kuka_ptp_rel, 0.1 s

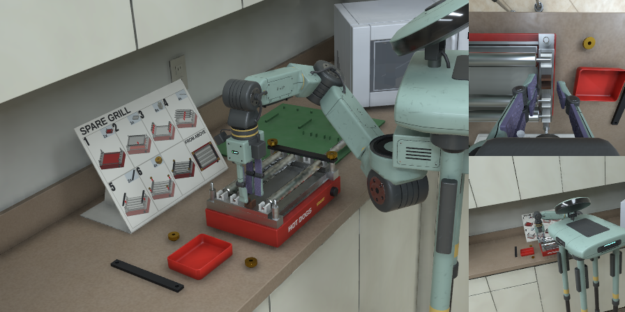R joints 49 115 -62 117 -54 100 94, 558 119 128, 0 0 -100, 26 97 0, 34. Torso joints 617. Base. Camera 32 1466 894, 35 -84 -42, -93 -35 -7

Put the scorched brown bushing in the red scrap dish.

PTP_REL {A1 0.08, A2 -0.25, A3 -0.42, A4 0.48, A5 -0.38, A6 -0.41, A7 0.08}
